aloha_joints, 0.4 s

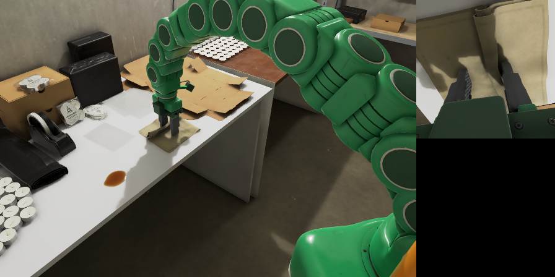R joints -37 22 2 14 -1 20 -96, 668 441 764, -1 0 -100, 76 65 0, 44. Camera -197 413 1398, 78 -9 -62, -12 -99 1
[-0.652, 0.377, 0.029, 0.240, -0.020, 0.352, -1.671, 0.47]

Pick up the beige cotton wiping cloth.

[-0.649, 0.370, 0.028, 0.252, -0.023, 0.344, -1.670, 0.26]
